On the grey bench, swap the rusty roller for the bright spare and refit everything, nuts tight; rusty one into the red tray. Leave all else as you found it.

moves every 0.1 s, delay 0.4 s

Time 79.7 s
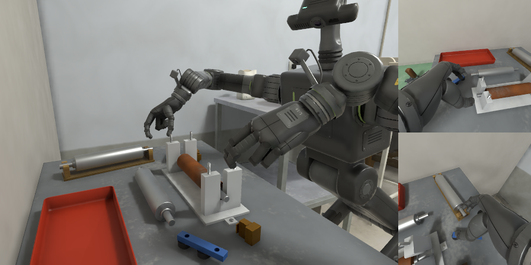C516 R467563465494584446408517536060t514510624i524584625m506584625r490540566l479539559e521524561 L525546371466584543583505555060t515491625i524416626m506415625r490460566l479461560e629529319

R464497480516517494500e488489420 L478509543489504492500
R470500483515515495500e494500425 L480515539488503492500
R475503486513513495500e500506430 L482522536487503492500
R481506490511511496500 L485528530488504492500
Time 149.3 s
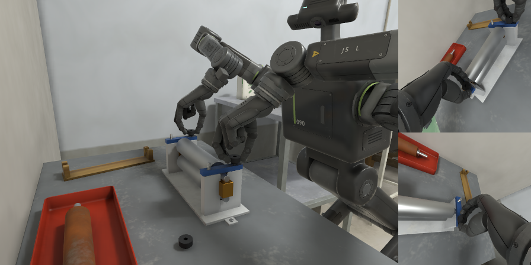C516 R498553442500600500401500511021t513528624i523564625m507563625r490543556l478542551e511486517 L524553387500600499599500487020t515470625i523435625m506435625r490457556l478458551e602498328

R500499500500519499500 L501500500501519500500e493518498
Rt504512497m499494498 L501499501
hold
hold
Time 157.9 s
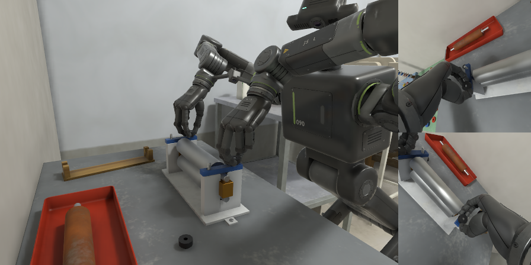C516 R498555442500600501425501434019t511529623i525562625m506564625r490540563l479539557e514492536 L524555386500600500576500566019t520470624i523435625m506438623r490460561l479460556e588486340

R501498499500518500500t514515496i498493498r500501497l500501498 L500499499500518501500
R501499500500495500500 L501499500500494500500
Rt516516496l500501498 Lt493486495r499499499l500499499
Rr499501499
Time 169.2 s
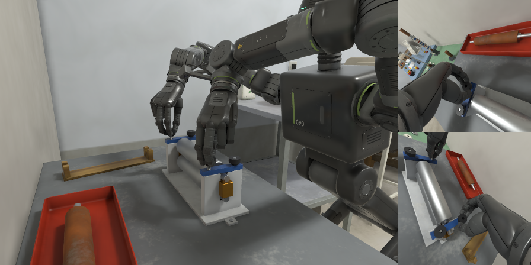C516 R484551435500600500454500411020t516529624i524564625m506564624r490543556l478542551e510498534 L509551380500600500531500595020t515471624i524436625m506436625r490458556l478459551e574486352

R500503499500503500500 L501504499500503500500
R501501499500517500500 L502502499500517500500e510501490
R501500499500533501500 L502500499500533500500
R502500499501544501500e501481479 L502500499500544500500
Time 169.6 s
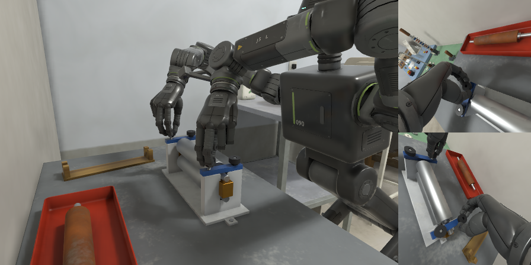C516 R484552435500600500454500411020t516529624i524564625m506564624r490543556l478542551e510498534 L509552380500600500531500595020t515471624i524436625m506436625r490458556l478459551e574486352

R501500499500551500500 L502500499500550500500
R501500499500554500500 L501500500500554500500e537518465
R501500499500554500500 L502500500500554501500
R501500499501552500500 L502500500500552501500
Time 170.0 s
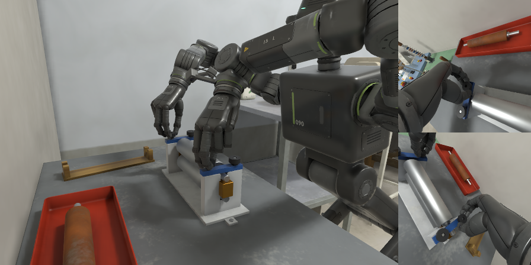C516 R484553435500600500436500423020t516529624i524564625m506564624r490543556l478542551e511494532 L509553380500600500551500586020t515471624i524436625m506436625r490458556l478459551e578487347

R501500500500549500500 L501500500500549500500
R501500500501547500500 L501500500501547500500
R501500500500545500500e504496456 L501500500501545500500
R501500500500546500500e504497473 L501500500500545500500e496536490
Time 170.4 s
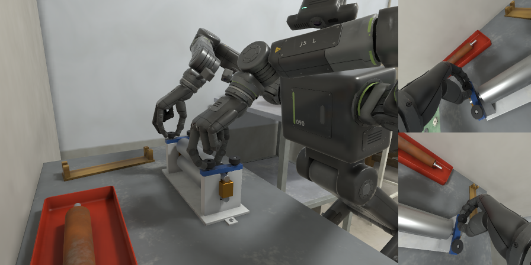C516 R484553435500600499401500485020t516529624i524564625m506564624r490543556l478542551e511486517 L509553380500600499595500531020t516471624i524436625m506436625r490458556l478459551e591494334

R501499500500546500500 L501500500500546500500e485544494
R501500500501534499500 L501500500501534500500e485539497
R501500500501517499500 L501500501501517500500
L502499501
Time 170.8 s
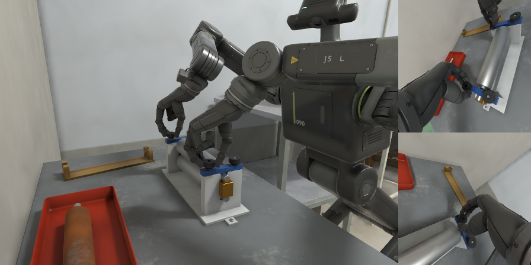C516 R484553435499600500413500549020t515529624i524563625m506564624r490543556l478542551e512483499 L509553380500600500594500465020t516470624i524435625m506436625r490458556l478459551e597504327

Lt500491498r500499499
Rt501509498m500496500 Lt500492498
R503498502504500502500t500504499i500498499m500498500 L504499504503500502500t500496499i500503499m500503499
R506497505509500506500t500499500i500501500m500500499 L507497509507500507500t501500500i500499500m500500499r500501501
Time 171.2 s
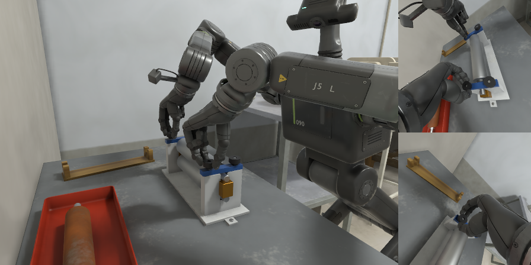C516 R484553435499600501445499583020t515529624i524564625m506564624r490543556l478542551e512485488 L509553380499600500568501427020t516470624i524435625m506436625r490458556l478459551e593517326

R505496508512500509500m500501499 L505496513511500510500t501501500m500499500
R502495511513500509500t499499500i500502500m500503500 L500495514512500511500t502501500i500497501m500498500
R496496507512498508500t499499500i500502500m500504501 L495495506511498510500t501500499i500497500m500498500
R489498498510495507500t499499499i500504500m500505500 L493496495509495508500t500500499i500495500m500496500
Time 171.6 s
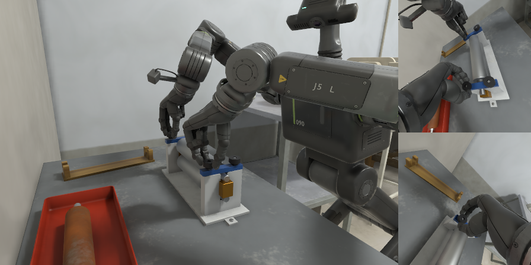C516 R484553435499600501445499583020t515529624i524564625m506564625r490543556l478542551e512484487 L509553380499600501568501427020t515470624i524435625m506435625r490457556l478459551e593518325

R485499493506491505500t501501499i500505500m500504500r500499502l501498502 L490498489506491505500t498501499i500495500m500495500r500501502l501502502
R482499496503488502500t504503499r500498506l501497503 L486498489502488503500r500501506l500502505
R482500503501486500500t504506499m500502501r500499504l501498506 L483499495500486501500t495497499l500501504e498491501
R485500510500485500500t503508499r500499503l500499505 L483499503500486500500l500501503
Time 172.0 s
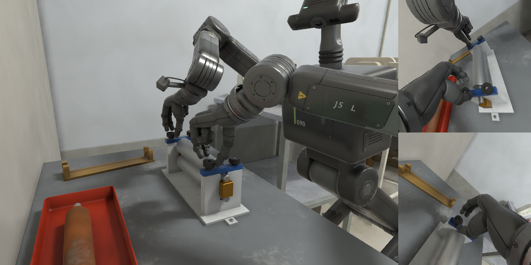C516 R485552438488598517446479581028t515523625i524566625m507566624r490543556l478542551e515483481 L510552383486598515567521428028t516476625i524434626m506434625r490458557l478459551e599524322

R490499514499485500500t500507499r500500502 L486499509500486500500t498495500r500500502l500499503
R497498515499485500500t498506500l500500502 L491498512500486500500t501495500r500500502
R504499513500485500500t496503500r500500502l501500502 L498498513500485500500t503495500r500500502l500500503
R510499510500485500500t495500500r500500502 L503499513500485500500t504497500r500500502
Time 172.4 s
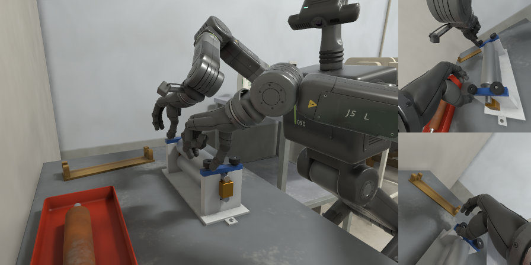C516 R478551436480595522435470570038t516518624i524571625m507571625r490541561l479539554e515483480 L505552379477596518575529441038t515482624i524429626m506428625r490460561l478461555e601524322

R513500505500485500500t495497501r500500502l500500501e504491517 L508499511500486500500t505500501r500500502
R515500500500484500500t496494501r500500502 L512499507500486500500t505504501l501500501
R514500493500484500500t498492501 L514500501500485500500t504506501
R511500487500485500500t500491501r500499501 L514501495500485500500t503509501
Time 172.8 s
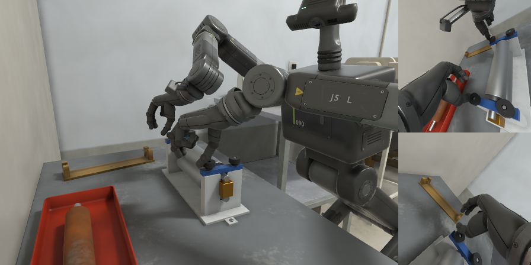C516 R475551441476596517422470555029t518528624i524571625m507571625r490541563l479539558e515480490 L500552382474596513585529457032t510475624i524429626m506428625r490459564l478460558e599520323

R506500483500486500500t502492501 L512500488500485500500t500510502e509496498
R500499481500486500500t505494501 L508500483500486500500t498510501
R493499483499485500500t507497501 L501500482500486500500t495507501
R487500487499485500500t508501501 L495501482500486500500t493504500
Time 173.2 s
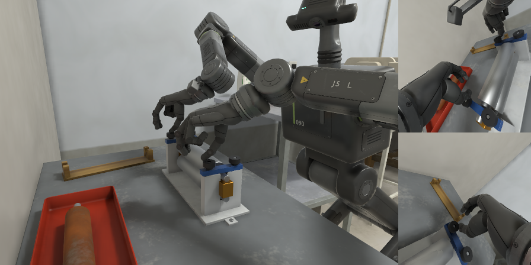C516 R480552441473595512412470537029t512527623i524571625m507571625r490541565l478539559e516477496 L504551385471596508592530474027t517470623i524429626m506428625r490459566l479461560e599518323

R484500493500485500500t506504500 L490500487500486500500t494500500
R484500499500486500500t503506500 L487499492499486500500t496497500
R488499506499486500500t501506500 L487498499499486500500t498496500
R492499511499485500500t499506500 L488498504500486500500t500495499
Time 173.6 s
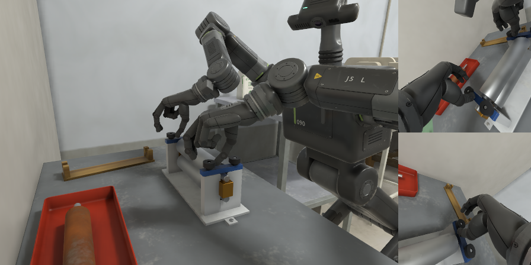C516 R481551434471595506406470518041t512515625i524571625m507571625r490540566l478539559e516478497 L507551380470595502595530493039t520482625i524429626m506428625r490459566l479461560e602517322

R497499514500485500500t496504499 L491498509500486500500t501495499
R502500515500485500500t493501499e495514537 L495499513500486500500t503495500
R509500513500485500500t492497500e495516535 L501498516499486500500t506498500
R514501510500485500500t493493501 L507499516499486500500t507502501
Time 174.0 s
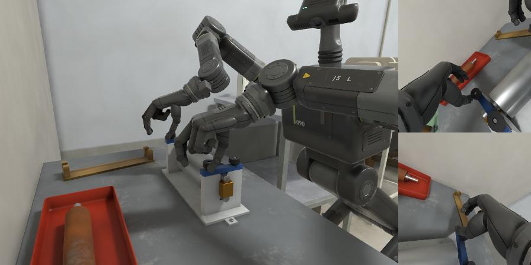C516 R475552431471596501404471501038t519519625i524571625m507571625r490540566l478539559e514480504 L503552375471596497595529510040t513483625i524429626m506428625r490459566l479461560e597516324

R517500503500485500500t496491501 L512500511500486500500t506506501
R518500495500485500500t499490501 L516501504500486500500t504508502e488492509
R515499488500485500500t501492501 L518501497500486500500t500510502
R511499483499485500500t504494501 L517501491500486499500t498510501
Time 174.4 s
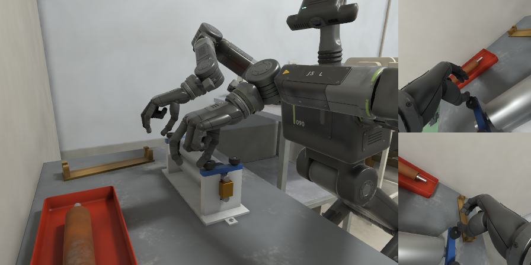C516 R474552435471596495406470482027t518530623i524571625m507571625r490540566l478539559e513484519 L499552377472596492591529529030t510473623i524429626m506428625r490459566l479461560e587514329

R505499482499486500500t506498501 L513501486500486499500t494508501
R498500481500486500500t507502501 L508501482500486499500t492504500
R492500485500485500500t506506500 L502501481500486500500t492499500
R487500490500485500500t503509500 L496500483500486500500t495495499
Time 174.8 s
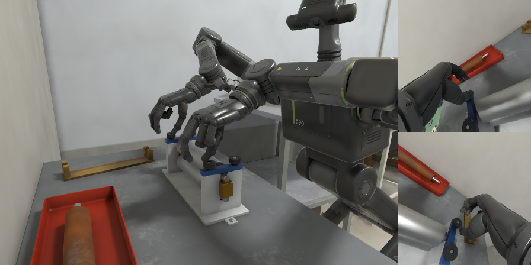C516 R480552436473596489412471463035t509522624i524571625m507571625r490540566l478539559e513486526 L504551381473595486584530546030t520473624i524429626m506428625r490459566l479461560e582511333

R486500498499486500500t501509499 L491499489500486500500t498494499
R487499504499486500500t498508499e499513517 L489499496500486500500t500494499
R490499510500486500500t496505499e499518522 L489499502499486500500t501495500e480491518
R494500514500485500500t494501500e500520525 L490499507499486500500t504496500e478484522
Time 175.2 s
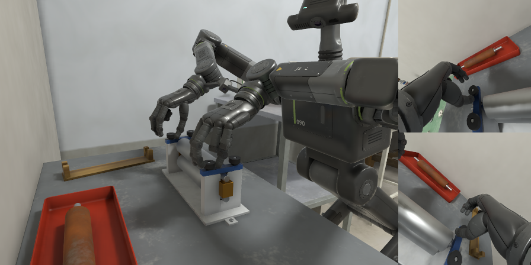C516 R481552428476596483423471443042t517514625i524571625m507571625r490540566l478539559e512488526 L509552374478596481572529563042t515486625i524429626m506428625r490459566l479461560e581511333

R500501516500485500500t494497500e503515524 L493498512500486500500t506498500e478482524
R506501516500485500500t494494501e506509521 L497499516500486500500t508502501e480483526
R512501511500488500500t496490502e506504515 L504500516500486500500t507506501e483483524
R517500506500490500500t499488502e505502510 L511500514500486500500t504508502e486482522
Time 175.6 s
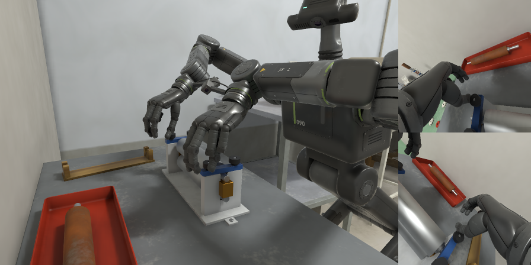C516 R477552428481596478436471429030t520527624i524571625m507571625r490540566l478539559e512493532 L505552370482596477558529576035t509478624i524429626m506428625r490459566l479461560e575510338

R519501500502494498500t502486502e502497500 L516500508500488500500t501510502e494484515
R518501494506498496500t506484503 L519499503500491500500t497510502e500485509
R516503496510500494500t510481503e496491485 L519500496503495498500t495509501e508485501
R513504505513500493500t514480504e495498490 L518500491506498497500t491509501e515485495
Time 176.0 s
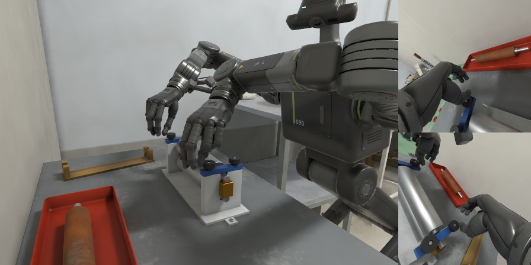C516 R477552432484596475450470418025t512531622i524571625m507571625r490540566l478539559e514497540 L502552374486596474544530585027t515470623i524429626m506428625r490459566l479461560e567502347

R509507509515501491500t518480504e494501489 L514502496510500496500t486508500e514487493
R503510506516501491500t520482503 L509504506513501494500e508490499
R498502500511501494500t504502500 L501503508515501494500t482500499e505497497
R498501499505500497500t497509499 L494503506516501495500t495496500e504504493
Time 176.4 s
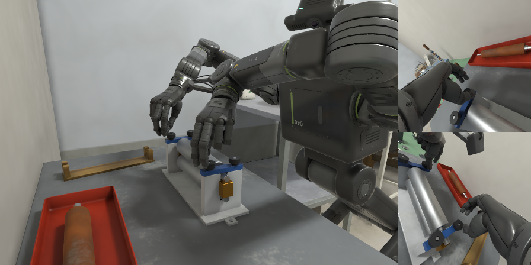C516 R481551432489597480456477413026t501530621i524571625m507571625r490540566l478539559e514494539 L507552377490596473529529591033t527476624i524429626m506428625r490459566l479461560e567496352

Rt494510499 L494502502512501496500t501495500
Lt503495500
R502498501 L501499501501500500500t503497500
hold
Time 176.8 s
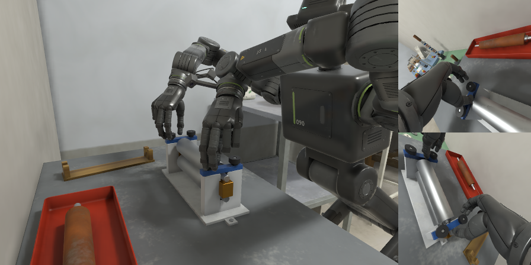C516 R484554435499600499454499411045t521512625i524571625m507571625r490540566l478539559e512493533 L511553379497599489530511595041t513484624i524429626m506428625r490459566l479461560e571492350

L502499500
Ri500499500m500499500 Lt501499500i500502500m500501500
Rt500506500i500494500m500493500 Lt500493500i500508500m500507500
R501499500500501500500t500511500i500489500m500489500 Lt500488500i500511500m500512500
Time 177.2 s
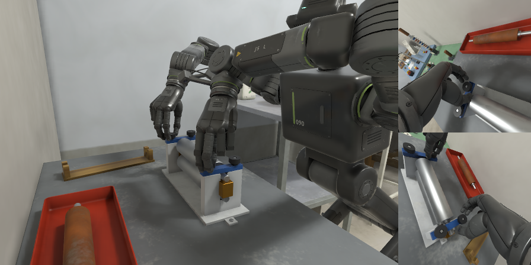C516 R483554435500600500454500411036t515521624i524571625m507571625r490540566l478539559e512493533 L509554380500600500531500595036t514479624i524429626m506428625r490459566l479461560e572493348

Rt500511500i500493500m500495500 L501499500500501500500t500495499i500503499m500502499l500500499
R501499500500501500500t500501500i499495500m500495500 Lt501491497i499504498m500503498r500500498l500500498
R501499500500512500500t500504498i499498499m500497498 L501499500500512500500t502485495i498507497m500504497r500500497l500500497
R501499500501527500500t501510497i499494498m499493497r500501498l501501498 L501499500500527500500t502484495m500506498
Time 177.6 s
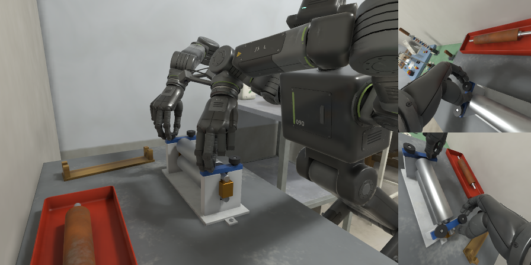C516 R484554435500600500454500411029t515524624i524568625m507568625r490540566l478539559e512493533 L510554380500600500531500595027t515475625i524433626m506432625r490459566l479461560e572493348

R502499500501538500500t502517495i498492497m499492496r500500497e500488484 L502498499500539500500t501485496i499508498r500500497l501500497e527506475
R502499500500546500500r500500497l501501497e492501478 L501499499501547500500r500500497
R501499500499552500500t504516496i498491498m500490497r500500497e490500468 L500499500500551500500t497485496i499509498l501499498
R500499500500545501500t507515496m500490496r500500497l500500498 L500499501500544501500i499510497r500500497l500500498
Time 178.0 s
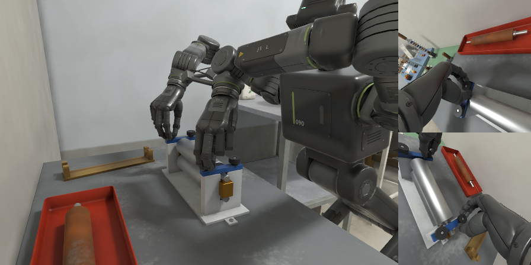C516 R483554435500600499444500417022t515527624i524564626m507564626r490540566l478539559e512492532 L509554380501600499541500591020t516471624i523435625m506436624r490460564l479461557e573494347

R500498501500531501500m499489496r500500497l500500498 L501498501500530501500t494486495l500500498
R501499502500486499500t511516496i499494498r500500497l500500498e500506513 L501499501500486499500t492486495m500502499r500499497l500500498
L500499502
Rt512516496r500501497l500501498 Lt491486495r499499498l500499499
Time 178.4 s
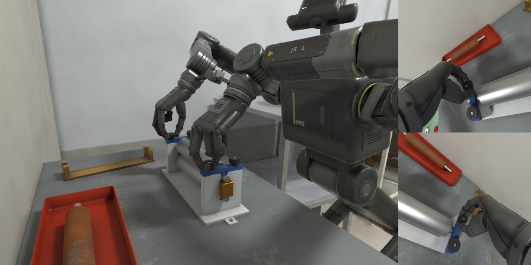C516 R484554435501600500409500459019t510530623i524563625m506564625r490540562l479540556e511489524 L510554380501600500583499555019t520470624i523435625m506438623r491460561l479460555e585498336

Rt506516495i498491497m500491496l500501498
hold
Rr499501499l500501498 L501499500500508500500t496486496i499508498m501504499r500499499l500499499
L501499500500521500500
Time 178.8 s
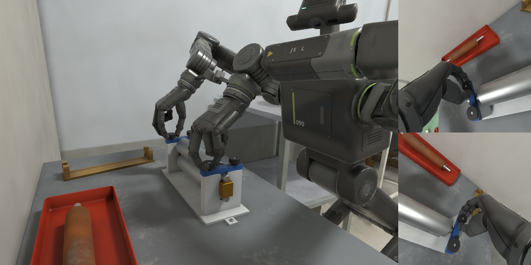C516 R484554436501600499408500460019t515529624i525563626m506563625r490540559l479540554e511489524 L509554380501600499584499554019t516470624i523436625m505437624r491459558l479460552e584498335

L501499500501532500500e521512484
Rr500502499 L501499500501536500500
L501499501500529501500
L501499502500516501500
